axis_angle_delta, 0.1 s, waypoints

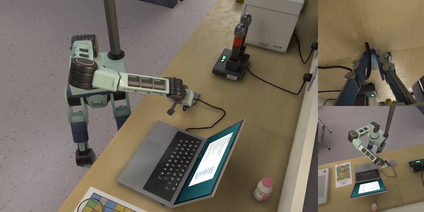R 253 434 46, -45 35 -82, -53 -84 -7, 23. Camera 1216 119 1074, -68 13 -72, 19 98 0

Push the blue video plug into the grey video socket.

position: -0.3 0.1 0.7; rotation: 0.07 -0.80 0.59 4.9; gripper: 0.0
